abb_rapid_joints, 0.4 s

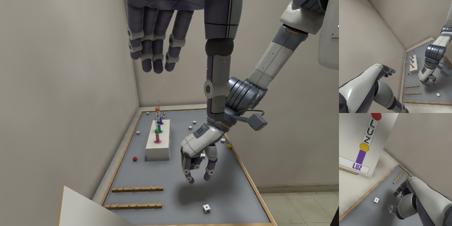R joints 20 16 -55 112 1 -81 51, 442 15 86, -2 9 -100, 98 18 0, 13, tips 15 27 125, 15 67 126, 6 43 74, -10 40 66, -21 39 59. L joints 42 49 -24 120 88 -75 -15, 479 151 363, 11 -23 -97, -40 88 -26, 96, tips 15 12 123, 21 -106 124, 4 -106 125, -13 -107 122, -28 -104 102. Torso joints 851. Base. Camera 493 349 408, 3 -92 -39, -100 -1 -7
T_ROB_R: MoveAbsJ [19.7,16.3,-55.4,112.3,1.2,-81.1,51.0], vmax, fine, tool0;
T_ROB_R: g_MoveTo 12.9;
T_ROB_R: Set_thumb [15.2,27.2,124.6];
T_ROB_R: Set_index [15.0,66.9,125.8];
T_ROB_R: Set_middle [6.1,43.3,74.2];
T_ROB_R: Set_ring [-10.0,40.2,66.1];
T_ROB_R: Set_little [-21.4,38.5,59.2];
T_ROB_L: MoveAbsJ [42.4,49.1,-23.8,119.6,88.1,-75.4,-15.1], vmax, fine, tool0;
T_ROB_L: g_MoveTo 96.0;
T_ROB_L: Set_thumb [15.0,12.0,123.1];
T_ROB_L: Set_index [21.1,-105.7,124.2];
T_ROB_L: Set_middle [4.0,-106.2,125.3];
T_ROB_L: Set_ring [-12.5,-106.9,121.5];
T_ROB_L: Set_little [-28.1,-104.4,102.2];
Set_torso [850.7];
Set_base [0.0,0.0,0.0];

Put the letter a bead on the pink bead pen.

T_ROB_R: MoveAbsJ [19.0,12.0,-58.8,107.9,-3.3,-79.9,53.5], vmax, fine, tool0;
T_ROB_R: g_MoveTo 12.7;
T_ROB_R: Set_thumb [14.8,26.8,124.6];
T_ROB_R: Set_index [14.8,67.1,125.8];
T_ROB_R: Set_middle [6.0,44.0,74.6];
T_ROB_R: Set_ring [-10.1,40.1,65.7];
T_ROB_R: Set_little [-20.6,38.7,58.7];
T_ROB_L: MoveAbsJ [42.4,49.0,-23.9,119.6,88.0,-75.3,-15.0], vmax, fine, tool0;
Set_base [0.0,0.2,0.0];
